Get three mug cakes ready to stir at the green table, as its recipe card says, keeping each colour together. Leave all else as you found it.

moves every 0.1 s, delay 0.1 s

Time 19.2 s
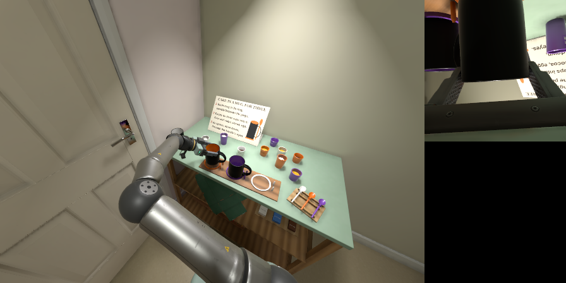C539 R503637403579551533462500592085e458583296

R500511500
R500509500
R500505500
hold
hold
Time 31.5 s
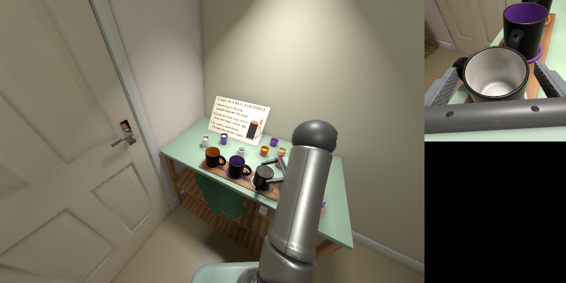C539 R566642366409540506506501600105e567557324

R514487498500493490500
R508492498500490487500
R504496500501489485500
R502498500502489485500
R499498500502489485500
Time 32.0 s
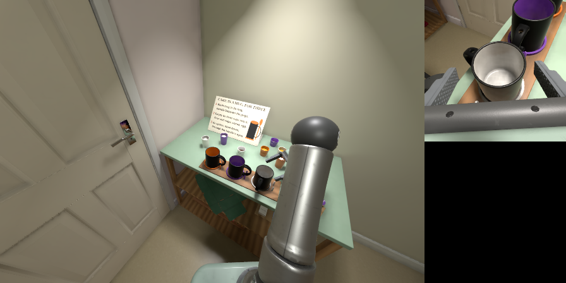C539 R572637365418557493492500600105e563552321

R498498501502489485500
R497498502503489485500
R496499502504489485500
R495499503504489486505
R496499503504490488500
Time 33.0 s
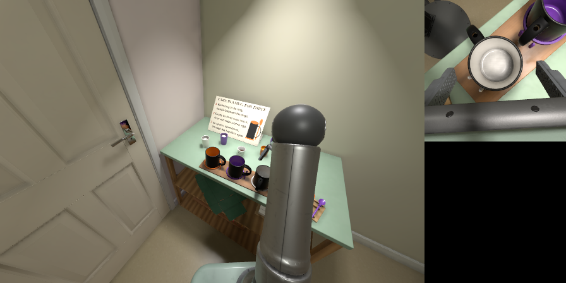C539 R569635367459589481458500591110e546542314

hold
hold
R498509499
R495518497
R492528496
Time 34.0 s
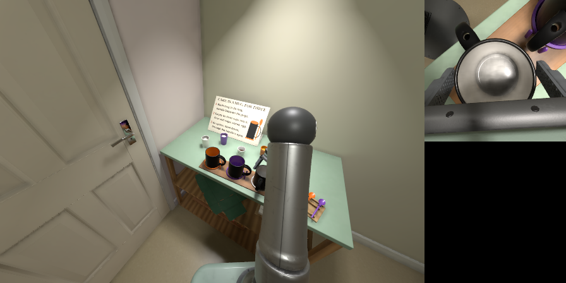C539 R565651365459589481457500590110e545545318

hold
R500500500500500500460
R500500500500500500460
R500500500500500500460
R501500500500500500490
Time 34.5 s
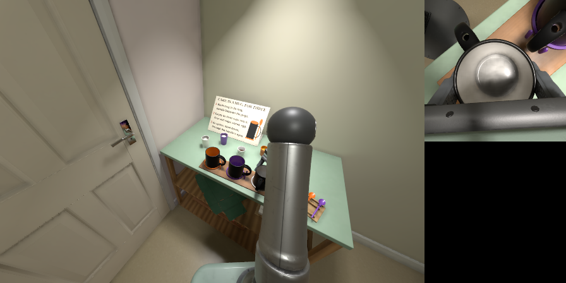C539 R564651365459589481457500590085e545545318

R501499500500500500490
R501494500500498500490
R500490500500495500500
R500490500500490500500
R501493499500485500500
R501495498500483500500
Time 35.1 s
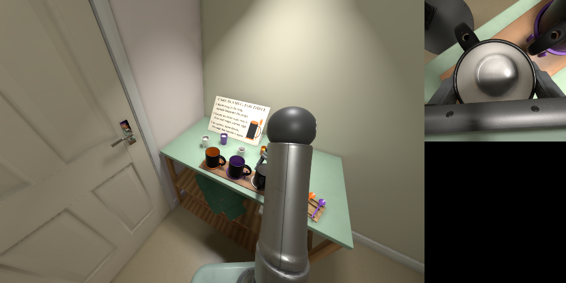C539 R565648365461589476447500585085e545545317

R501495499500482500500e494503504
R501496499500481500500
R501496499500480500500
R501496498500480500500
R501495499500481500500
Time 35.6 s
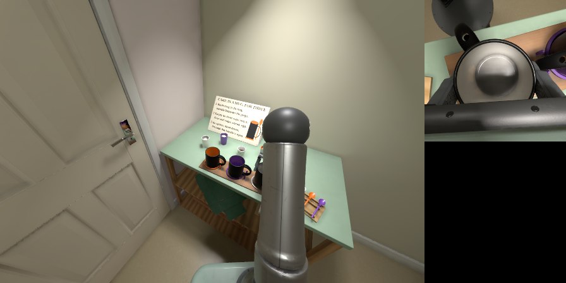C539 R565646364472589464421500561085e542546319

R501495499500481500500
R501496499499481500500
R501496500499481500500
R501496500500481500500
R501495500500481500500
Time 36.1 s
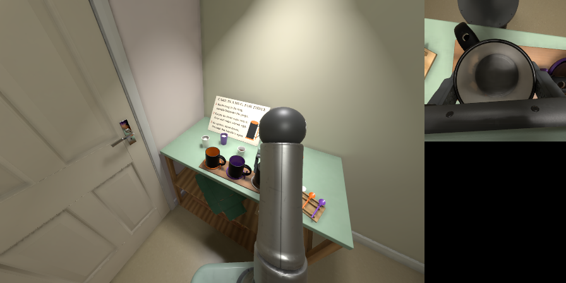C539 R566644364488589456404500528085e540546319

R501496500500481500500
R501496500500481500500
R501496500500481500500
R501497501500481500500
R502498500500481500500
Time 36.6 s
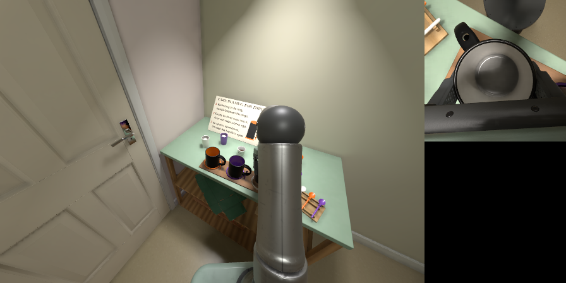C539 R567642364504589455400500491085e538544317

R502499500500481500500
R501499501500481500500
R501500502500482500500
R501501501500483500500
R501503501500488500500
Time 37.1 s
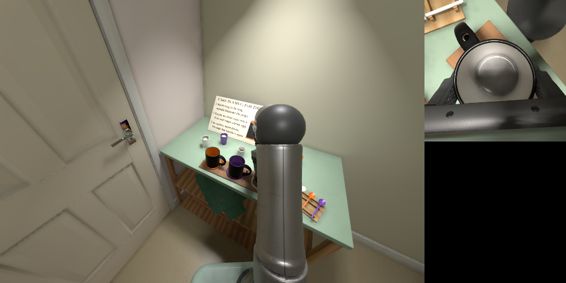C539 R568642364520589459410500457085e536542315

R501504500500493500500
hold
R500500500
hold
hold
R500505500500500499500
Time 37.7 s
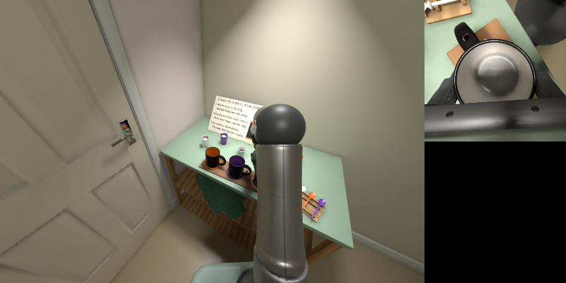C539 R568644364523589461414500448085e535542314

R501511499
R501513499
R500511500
R499508500
R500504500
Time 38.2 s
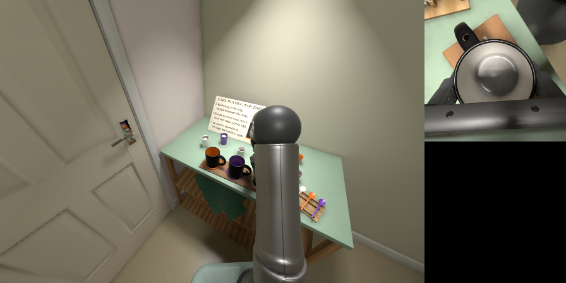C539 R568650364524589461414500448085e535543316

R500501500
R500500500
hold
hold
R500500500500500500519
hold
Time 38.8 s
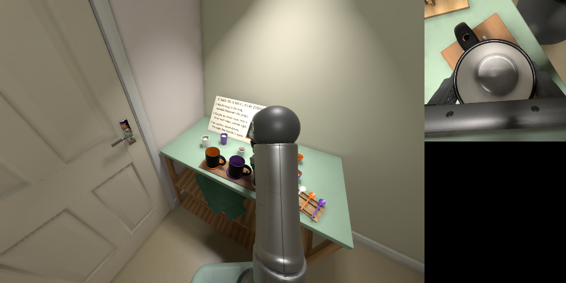C539 R568651364524589461414500448085e535544317

hold
hold
R500499500
R499492502
R497482505
R495468508499499499500
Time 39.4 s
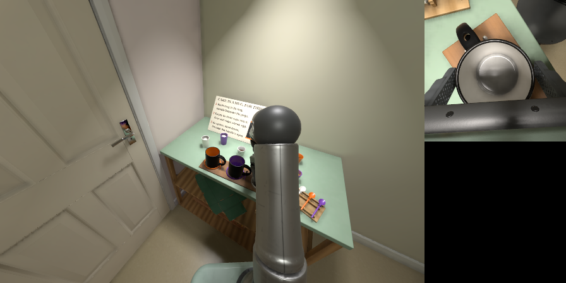C539 R568648365524589461414500448104e535544317

R496458513497498498476
R508464520495497498500
R523478527494496497500
R534495532494496496500
R538507536495496496500
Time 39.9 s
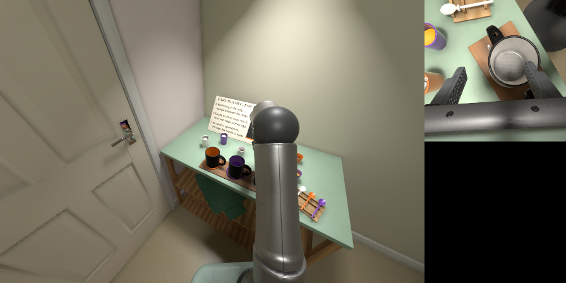C539 R573632375530585457417500444080e536545318

R540514537495496496500
R540516537495497496500
R538517536496497497500
R536516534496497497500
R528512526497497497500
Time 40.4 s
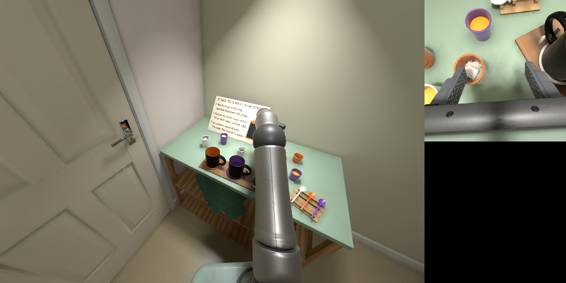C539 R594639395538579451421500439080e545568338

R518509516
R509504507500499499500
hold
hold
hold
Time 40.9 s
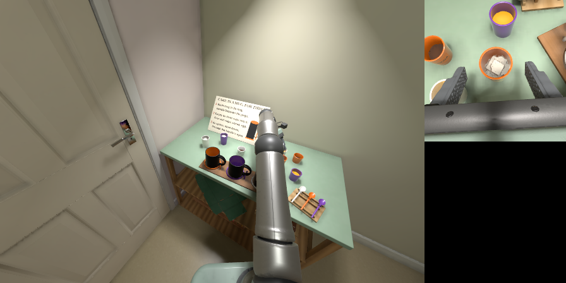C539 R600642402540577450422500437080e551583345

R502507498
R504515494
R508525490
R510531487
R508526490
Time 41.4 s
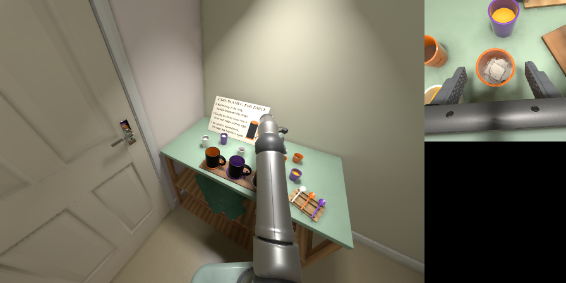C539 R603650398541577450422500437080e551582345

R504515494
hold
R501502499
R500500500
R500500500500500500460
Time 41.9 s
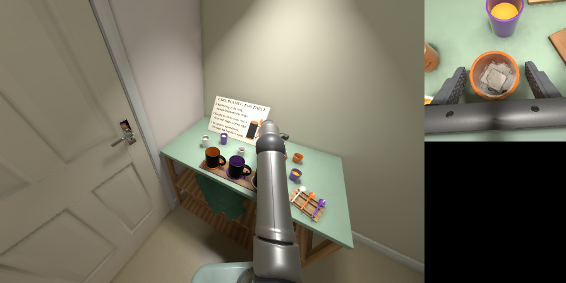C539 R605656396541577450422500437080e551582345

R500500500500500500460
R500500500500500500460
R500500500500500500490
R498496500500500500490
R496489500500501500490
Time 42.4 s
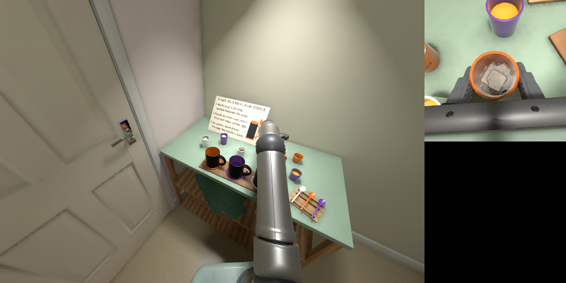C539 R605656396541577450422500437052e551582345

R484483502500502500500
R467480505500503501500
R454479506501504501500
R449481506502505501500
R447483507503505502500
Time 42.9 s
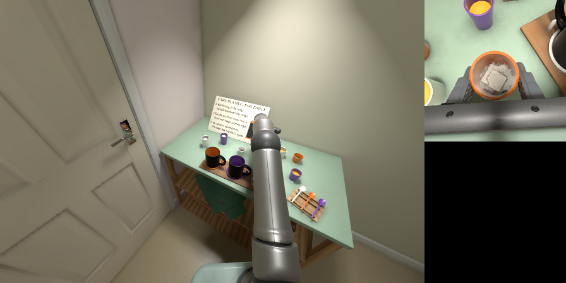C539 R589647398537578449419500441052e546578343

R447484507504505503500
R447484507505505504500e479491495
R447485508506505504500
R446485508507505504500
R447484508508505505500
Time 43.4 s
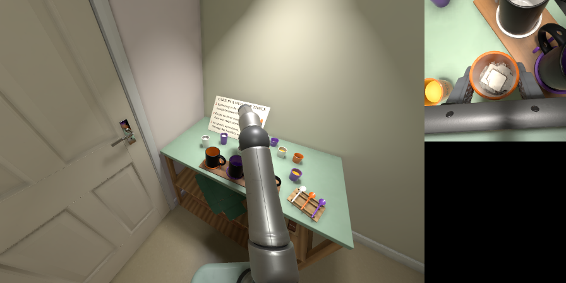C539 R559638402528584454414500449052e534572341

R447485508509505505500
R446486509510505505500
R446485509510505506500
R446484510512505506500
R447486510513505506500
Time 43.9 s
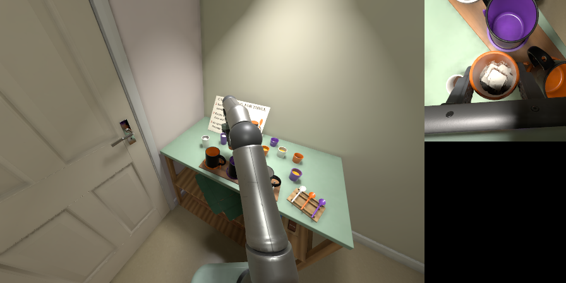C539 R530630407515594468410500457052e525565336

R447488510515505507500
R451494510516504507500
R457501509517504507500
R466509509517505507500
R475517508517505506500
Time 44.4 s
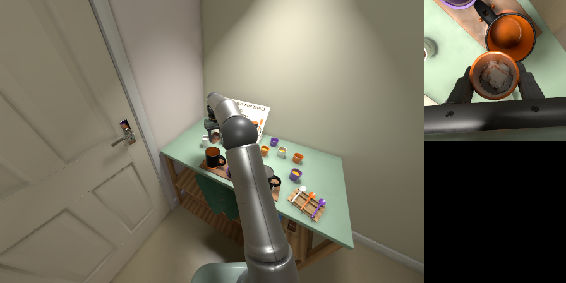C539 R503627412501600496406500466052e518556327

R485520506515503505500
R493517503511502503500
R498511502506501502500
hold
R501501500
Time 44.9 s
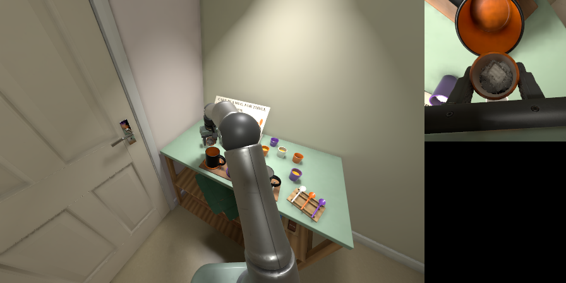C539 R497635414495599516405500470052e516550320

hold
hold
hold
hold
R500499500503501501500
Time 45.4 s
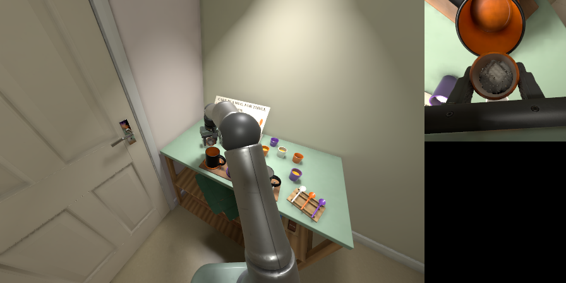C539 R497635414495599516405500470052e517550320

R500499501506501502500
R500497501511500503500
R500497501515499504500
R500496499517500505500
R500497500518500505500
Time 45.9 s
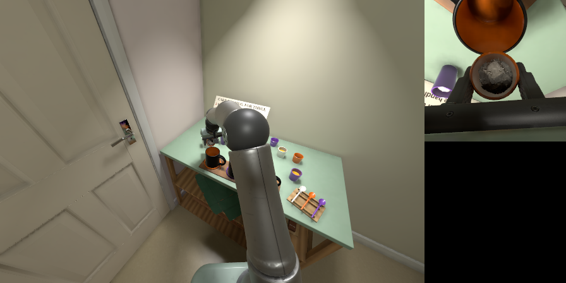C539 R497635415489593535404500470052e518544314

R500498500518500505500
R500498499517500506500
R500498499517500506500
R501498499518500505500
R501497499518500505500
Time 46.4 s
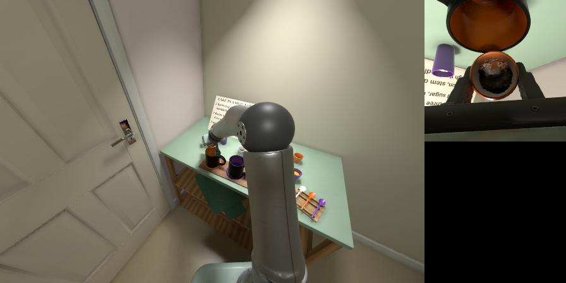C539 R497634414481575563404500471052e525537306

R502496498518500506500
R501494498518500506500
R500494497518500506500
R500495497518500505500
R501495497519500505500
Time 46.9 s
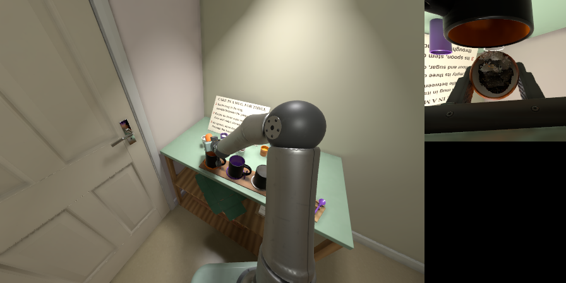C539 R498632413474548584404500471052e539537307

R501494497519499506500e512511516
R501495496518500506500e511513518
R502495496518500506500
R501496495518500505500
R502496496518500505500
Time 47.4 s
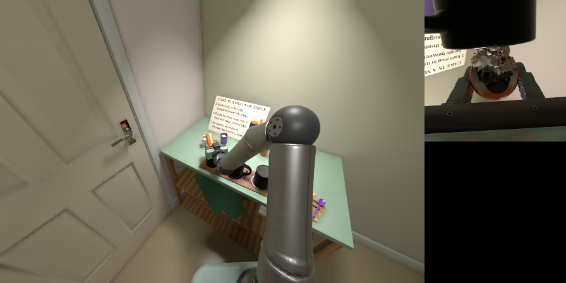C539 R498629410471514595404500471052e544543316

R501496496517500505500
R501496497512500504500
R501497497508500502500
R501498498504500501500
hold
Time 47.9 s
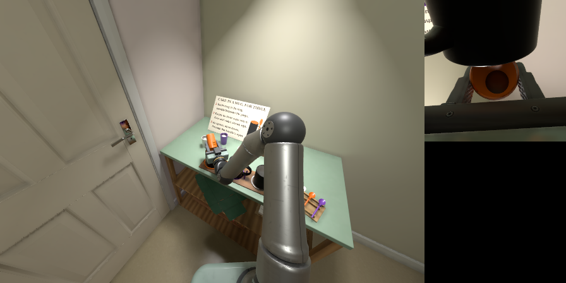C539 R499628408471490595404500471052e546552325

hold
hold
R500500501
hold
hold
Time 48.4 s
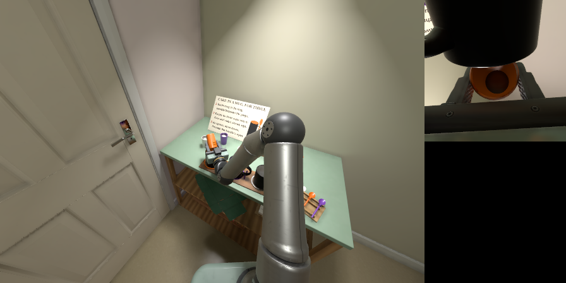C539 R499627408471490595404500470052e546552326

R500500501498500499500
R499500502494500498500
R499500503489500497500
R499501504485500496500
R499501505483500495500
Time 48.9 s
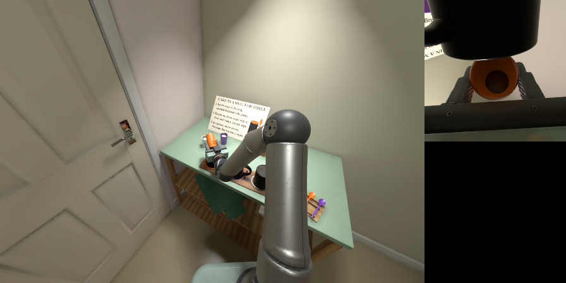C539 R499628410470502595404500470052e545548322

R498500505481500494500
R498500504481500494500
R499500504481500494500
R500501504481500494500
R500501503481500494500
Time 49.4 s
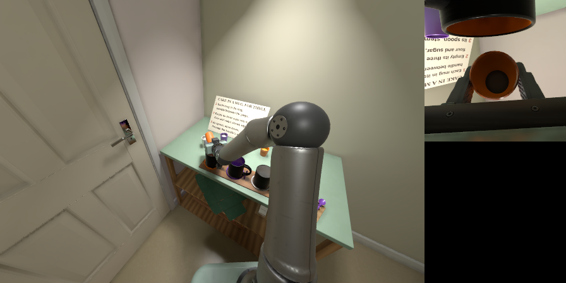C539 R498628412473538588404500470052e542538309

R500502503481500494500
R504502502482500494500
R515499498482499495500
R529496495482497495500
R540497494482496494500
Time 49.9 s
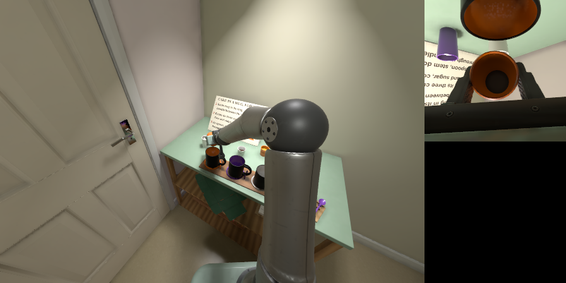C539 R502628413478569569405500469052e536534303

R544500493482495493500
R545502492482495493500
R547504491482496493500e507505509
R546507492482496493500
R545508492483495492500
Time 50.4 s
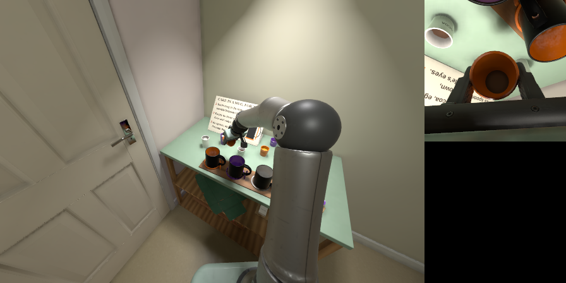C539 R527629409483590540408500461052e542535304

R546511492483495492500
R546512491483496492500
R546513492483496491500
R546513492483495491500
R546513492483495491500
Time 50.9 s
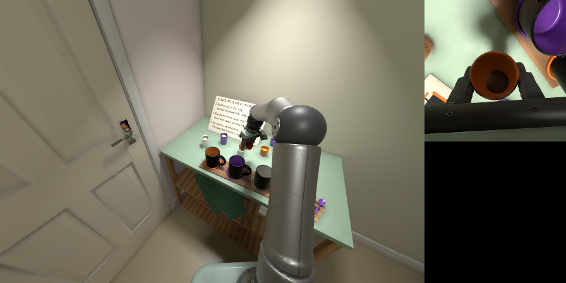C539 R552635404496600507412500453052e546543315

R546513492484496491500
R547513492484496490500
R547513492484495489500
R546513493484495489500
R545514493485496489500
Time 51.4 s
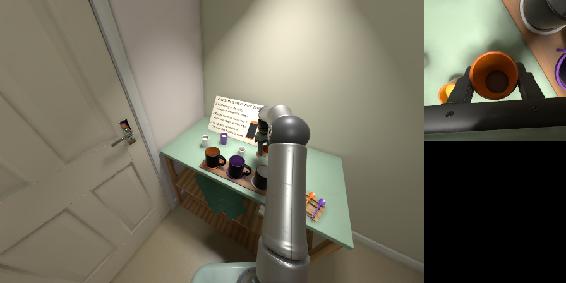C539 R578642400515596477416500445052e551556328

R545514493485496489500
R543515493485495489500
R538517494486495489500
R532518495487496490500
R520517497492497493500
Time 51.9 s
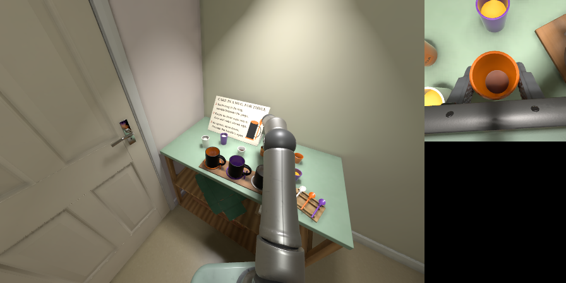C539 R601651396536581454421500438052e555574340

R507516499497499497500
R500509500
hold
hold
R500501500500500500521
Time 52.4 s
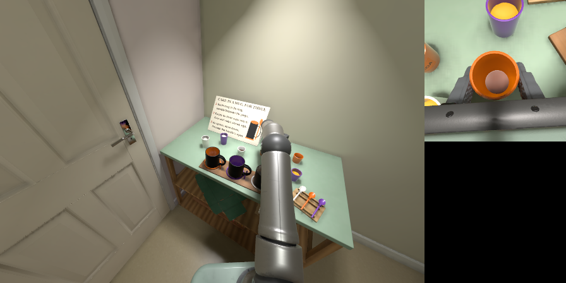C539 R605656396540577450422500437052e555582344

hold
hold
hold
R500499500
R498493502
R495484506500499500500
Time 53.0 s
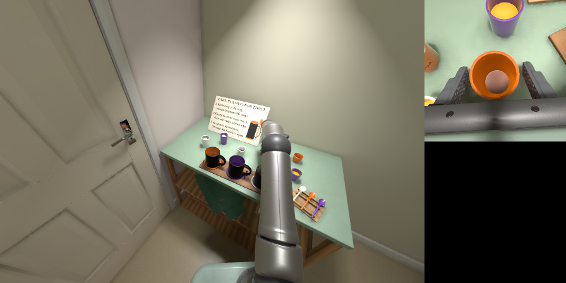C539 R605656396540577450422500437073e555582344

R491471512500496500500
R488460515499492499506
R483461514499487499500
R477470513499483499500
R469481513499481498500
